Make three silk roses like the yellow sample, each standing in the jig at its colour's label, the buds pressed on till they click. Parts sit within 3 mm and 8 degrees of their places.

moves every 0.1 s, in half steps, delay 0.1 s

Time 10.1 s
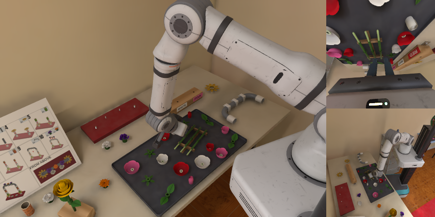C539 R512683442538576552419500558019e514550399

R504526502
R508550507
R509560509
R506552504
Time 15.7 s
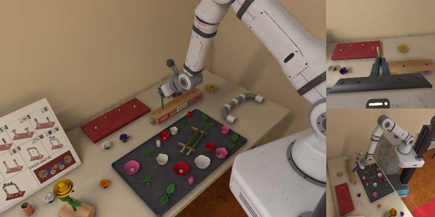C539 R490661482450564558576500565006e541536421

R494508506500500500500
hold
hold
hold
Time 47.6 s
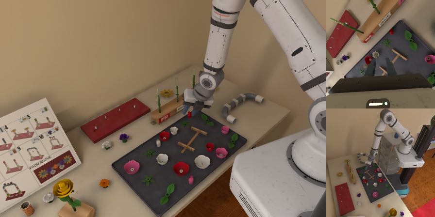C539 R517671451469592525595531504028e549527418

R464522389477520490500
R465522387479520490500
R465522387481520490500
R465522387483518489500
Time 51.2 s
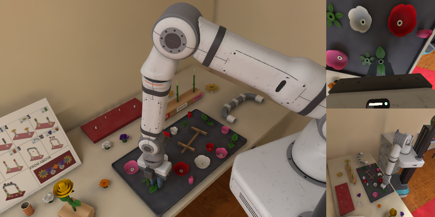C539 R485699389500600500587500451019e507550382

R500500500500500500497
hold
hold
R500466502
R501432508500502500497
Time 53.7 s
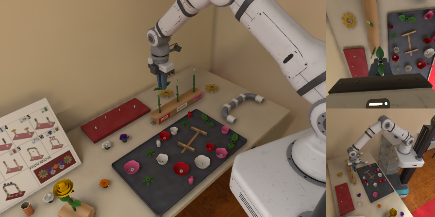C539 R492652478500600500565500424014e540537420

hold
hold
R489502509
R479504518
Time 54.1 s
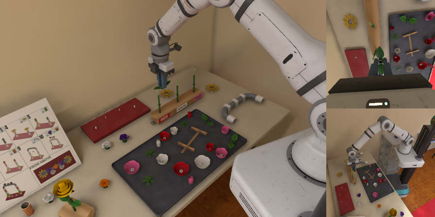C539 R492652479500600500565500424014e540538421

R474508522
R479508518
R487508511500500500500
R494508506
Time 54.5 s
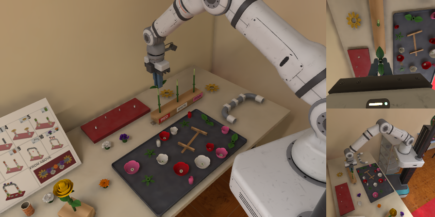C539 R488654483500600500565500424014e538543423

R500512502
R500514500
R500522500
R500528500
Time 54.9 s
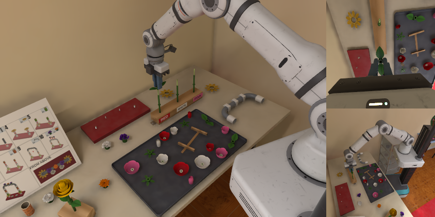C539 R487657483500600500565500424014e537545424

R500532500
R500530500
R500524498
R500518498
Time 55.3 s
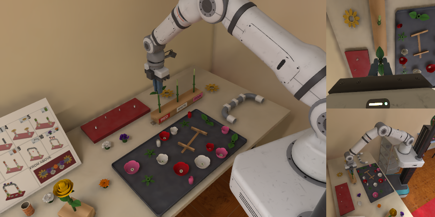C539 R487663483500600500565500424014e536549426

R500510500
hold
hold
R500502500500500500512
hold
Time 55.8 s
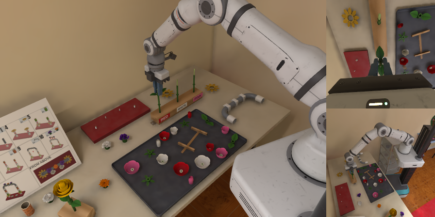C539 R487665483500600500565500424014e536550426

hold
hold
hold
hold
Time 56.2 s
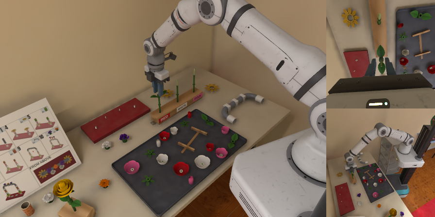C539 R487665483500600500565500424026e535551426

hold
hold
hold
hold
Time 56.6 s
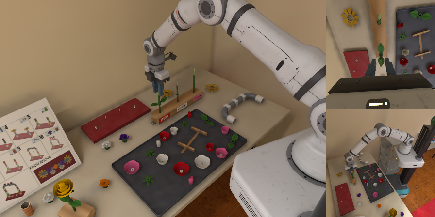C539 R487665483500600500565500424026e535551426

hold
hold
R502466498500500500503
R506434496
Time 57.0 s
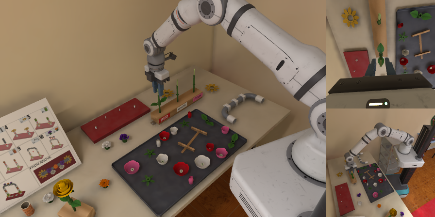C539 R487665483500600500565500424026e536551426

R534434481500496500500
R565466461500492500500
R586502449500488500500
R593524443498488500500
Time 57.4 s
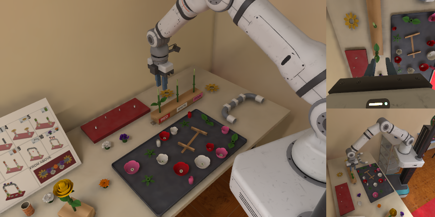C539 R494655479500600500567501426029e540539422

R595538441498488498500
R595542445500488498500
R593544443500488498500
R593544443500488500500
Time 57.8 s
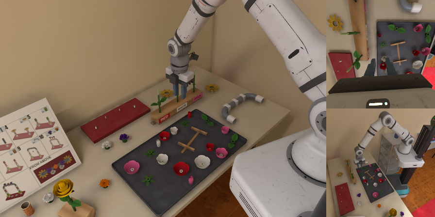C539 R513661468500600500573500432029e548530420

R593544443500488500500
R595542445500488500500
R595542443498488498500
R595544443498488498500
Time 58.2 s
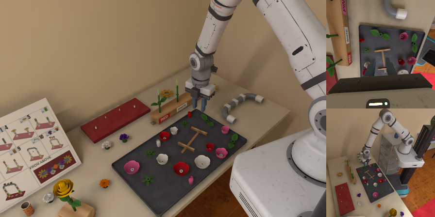C539 R535671455499600500580501439029e555527423

R593544445500488500500
R593544445500490500500
R591548445500490498500
R584554450500490498500
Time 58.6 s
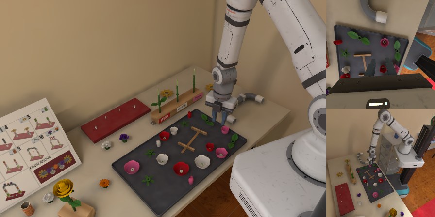C539 R554680443500600500584500446029e562531429

R559558464500490500500
R534554479
R513536491
hold
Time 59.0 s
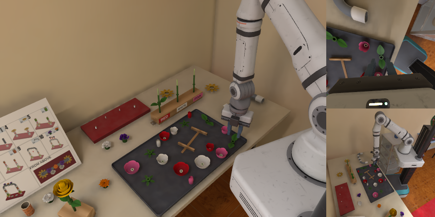C539 R564690437499600500587500451029e565538436

hold
hold
hold
R496518500500498500497
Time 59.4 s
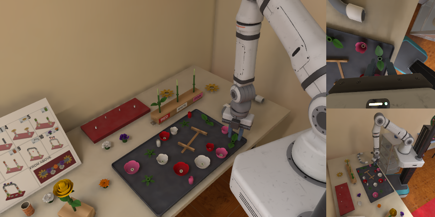C539 R565692436500600500587500451029e565540437

R492534499
R492536499500500500497
R496526500
R500514500500500500497
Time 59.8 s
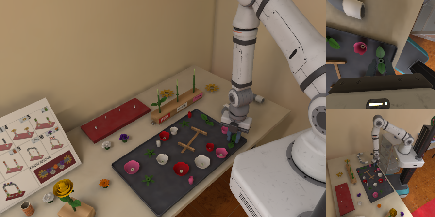C539 R564697436500600500587500451024e563545439

hold
R500500500500500500497
R500498498
R500498498500500500497
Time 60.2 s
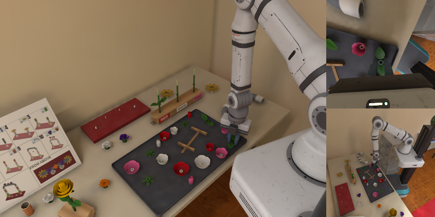C539 R563699436500600500587500451018e563547440

hold
R500500500500500500497
hold
hold
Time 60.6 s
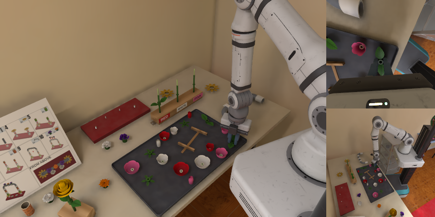C539 R563699436500600500587500451015e563547440

R498466502500502500500
R495430508500504500500
R482408523500508500497
R467410540500510500500
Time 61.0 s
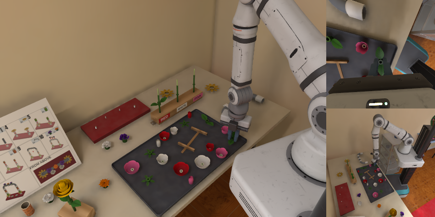C539 R563692437500600500587500450014e564541437

R449424560500512500500
R440438572500512500500
R436448579500512500500
R436450581500514500500
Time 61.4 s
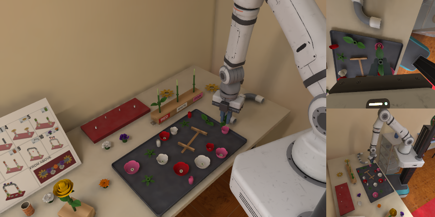C539 R554676448500600500582500443014e563528427

R436450579500514500500
R436448579500512500500
R434448579500512500500
R434450581500512502500
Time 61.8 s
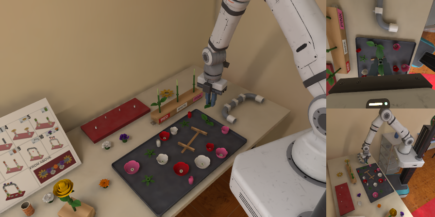C539 R541666464500600500577500436013e561526424

R436450581500514502500
R436452581500514500500
R434462581500512500500
R432472581502512500500
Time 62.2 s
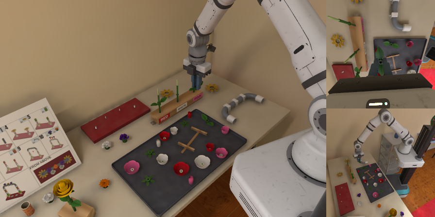C539 R527656481500600499570499429013e557529426

R442486570502510500500
R456496555
R476502530500502502500
hold
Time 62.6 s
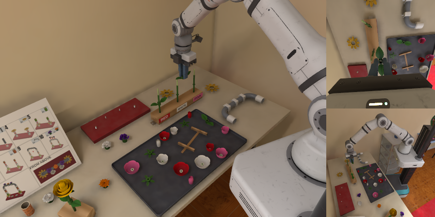C539 R515652496501600500565500424013e552539430

hold
hold
R490502505
R479504510
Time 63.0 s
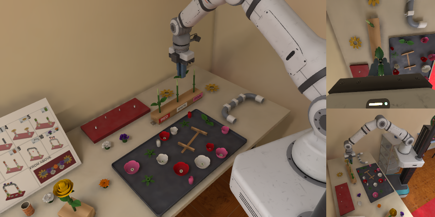C539 R514652497500600500565500424013e552540431

R477506510
R481506507
R490508505
R494510504
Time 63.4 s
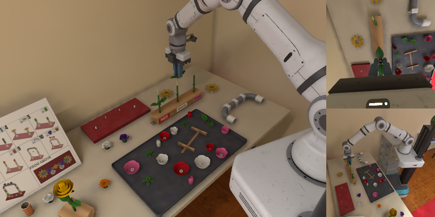C539 R510654499500600500565500424013e550544432

R498512502
R500516500
R502522500
R502528504
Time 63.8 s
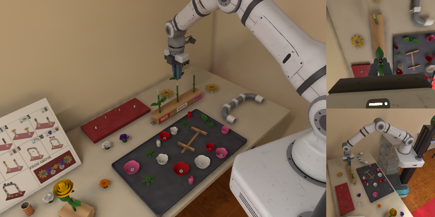C539 R509656499500600500565500424013e549546433

R502532506
R499532508
R500526506
R500518504
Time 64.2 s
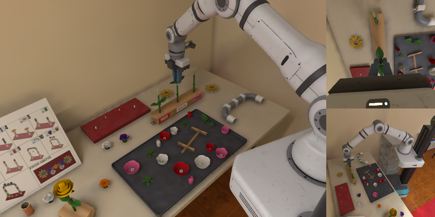C539 R509663501500600500565500424013e548552435

R500510500
hold
hold
R500502500500500500512
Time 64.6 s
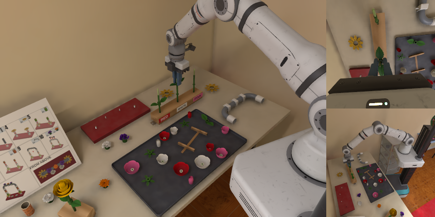C539 R509665501500600500565500424013e548553436

hold
hold
hold
hold
hold
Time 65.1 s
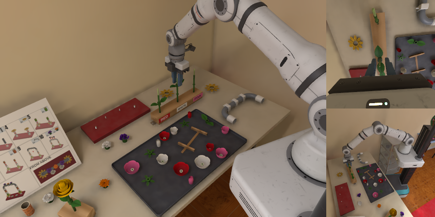C539 R509665501500600500565500424026e548553436

hold
hold
R500466500500500500503
R502436498500498500500
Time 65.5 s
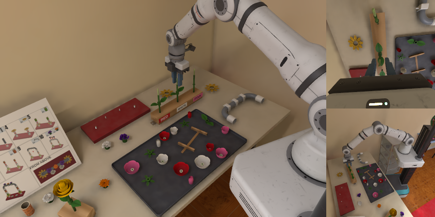C539 R509665501500600500565500424026e548552435

R513430489502488500500
R526452476500478498500
R535482469500468498500
R539508463500464500500
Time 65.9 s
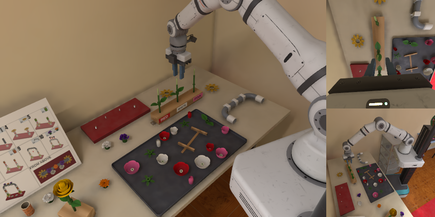C539 R511654499500600500571500429029e550543432

R541528463500460500500
R539536465498460500500
R537540467498460498500
R537542467500462498500
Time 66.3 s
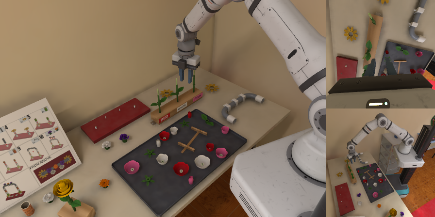C539 R519658492500600500587500451029e554538430

R537542467500462500500
R537542467500462500500
R535542467500460500500
R535542467500460500500
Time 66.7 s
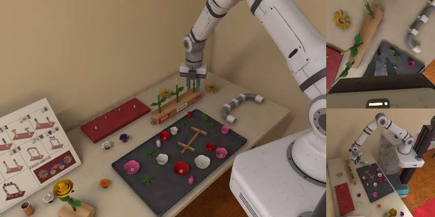C539 R527666485500600500597500477029e555537431

R535542469500460500500
R537544469500462498500
R535544469500462498500
R533544468500460500500
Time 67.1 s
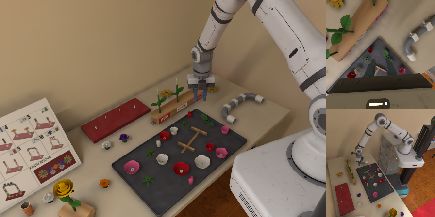C539 R534675478500600500600500505029e557539433

R530546472500460500500
R528550476500462500500
R519554483500470500500
R513550489500480500500
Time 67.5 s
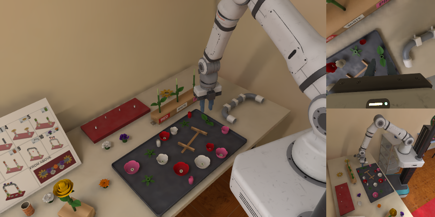C539 R540685472500600500594500533029e558543436

R506532494500490500500
R502512498500496500500
hold
hold
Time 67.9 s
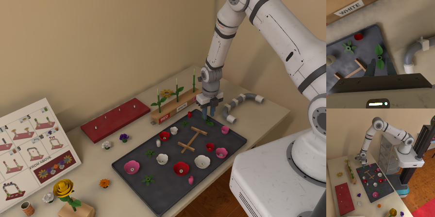C539 R542692471500600500591500542029e558548438

hold
R498502498500500500497
R496516498
R494532498
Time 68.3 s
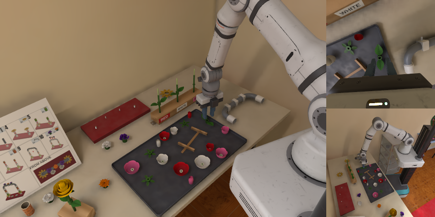C539 R542692471500600500591500542029e557548438

R496534498500500500497
R498526500
R500512500500500500497
R500504500
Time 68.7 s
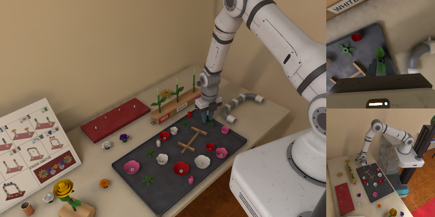C539 R541698470500600500591500542023e556553440

R500500500500500500497
hold
R500500500500500500497
hold
hold
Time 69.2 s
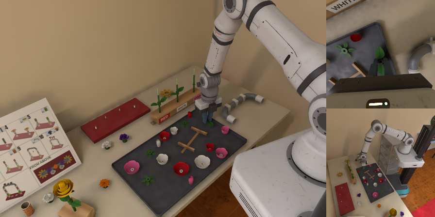C539 R541699471500600500591500542015e556554440

R500472500500504500500
R500446502500508500497
R500432506502520500500
R499436512500530500500
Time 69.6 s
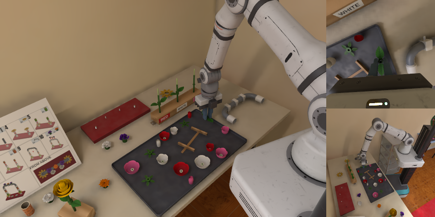C539 R541692471500600500592500539014e557549438

R498440520500536500500
R496444528500538500500
R495448534500538500500
R495452540498538500500
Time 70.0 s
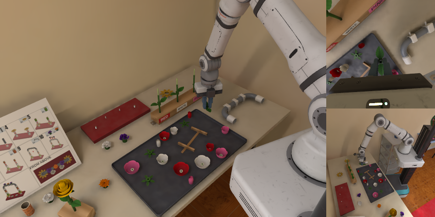C539 R541680475500600500599500514014e559540435

R495454544500538500500
R495456544500538500500
R495456544500538500500
R494456546500538500500
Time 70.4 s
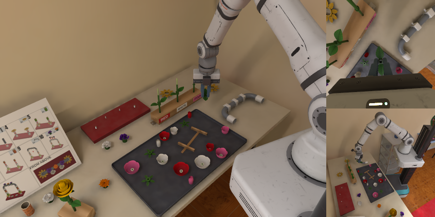C539 R539671484500600500599500486014e561537434

R494456546500536500500
R494456546500536500500
R494458546500538500500
R494458546500538500500
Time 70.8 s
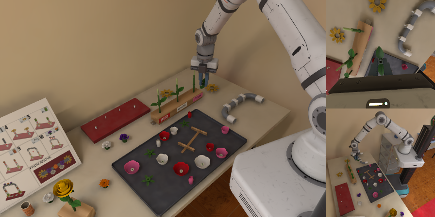C539 R538662494500600500592500461014e563536434

R494462548500536502500
R494466552502536502500
R494472556502538500500
R494480558500536500500
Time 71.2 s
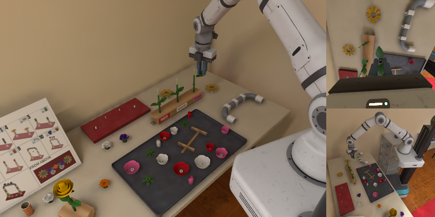C539 R537654504500600500578500438014e564538435

R492488556500528500500
R494498550500520500500
R496500532
hold
